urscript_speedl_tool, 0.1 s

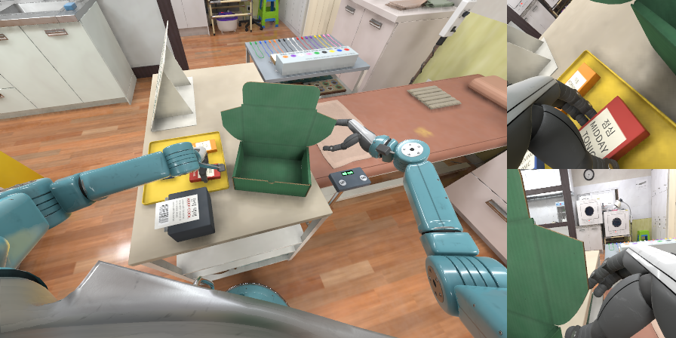R 237 434 438, -80 57 20, 3 -29 96, 53, tips 15 13 124, 21 81 125, 4 81 126. L -169 531 376, 0 100 0, 17 0 -99, 56, tips 15 -10 124, 21 -81 126, 4 -83 125. Base. Head 12 54. Camera 553, 0 81 59, 100 0 0

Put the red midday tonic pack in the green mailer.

speedl(in_tool([0.000, 0.000, 0.000, 0.00, 0.00, 0.00]), a=5) # right
rq_move(116) # right
set_thumb([0.000, 0.000, 0.000]) # right
set_index([0.000, 0.000, 0.000]) # right
set_middle([0.000, 0.000, 0.000]) # right
speedl(in_tool([0.000, 0.000, 0.000, 0.00, 0.00, 0.00]), a=5) # left
rq_move(153) # left
set_thumb([0.005, -0.033, -0.004]) # left
set_index([0.000, 0.036, -0.006]) # left
set_middle([0.000, 0.025, -0.005]) # left
set_base([0.000, 0.000, 0.00])
set_head([0.00, 0.00])
